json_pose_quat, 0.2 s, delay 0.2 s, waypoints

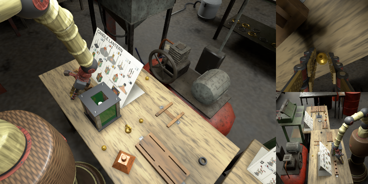R 413 208 30, -30 36 -88, -77 -64 0, 24. Camera 139 -424 863, 51 34 -79, 61 -79 6
{"arm": {"position": [0.413, 0.208, 0.030], "rotation": [0.102, -0.878, 0.412, 0.220], "gripper": 0.024}}

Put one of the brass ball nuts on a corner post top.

{"arm": {"position": [0.413, 0.208, 0.026], "gripper": 0.019}}
